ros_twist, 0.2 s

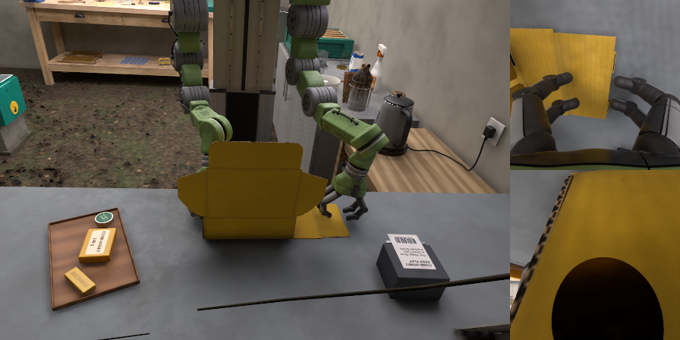R 579 -121 14, 55 -9 -83, 6 100 -6, 5, tips 18 -14 128, 18 7 125, -18 8 128, -18 -14 129. L 558 258 16, 0 -17 -99, -1 99 -17, 55, tips 19 32 132, 18 -40 142, -18 -30 131, -18 30 130. Base. Camera 1347 -79 674, -84 9 -54, 7 100 6

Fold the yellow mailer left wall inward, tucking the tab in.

right_twist: {linear: {x: 0.000, y: 0.000, z: 0.000}, angular: {x: 0.00, y: 0.00, z: 0.00}}
right_gripper: {position: 0.000}
right_thumb: {thumb_x: 0.000, thumb_y: 0.000, thumb_z: 0.000}
right_index: {index_x: 0.000, index_y: 0.000, index_z: 0.000}
right_middle: {middle_x: 0.000, middle_y: 0.000, middle_z: 0.000}
right_ring: {ring_x: 0.000, ring_y: 0.000, ring_z: 0.000}
left_twist: {linear: {x: -0.002, y: 0.007, z: -0.048}, angular: {x: -0.03, y: 0.01, z: 0.03}}
left_gripper: {position: 0.053}
left_thumb: {thumb_x: 0.000, thumb_y: 0.000, thumb_z: 0.000}
left_index: {index_x: 0.000, index_y: 0.012, index_z: -0.023}
left_middle: {middle_x: 0.000, middle_y: 0.000, middle_z: 0.000}
left_ring: {ring_x: 0.000, ring_y: 0.000, ring_z: 0.000}
cmd_vel: {linear: {x: 0.000, y: 0.000}, angular: {z: 0.00}}
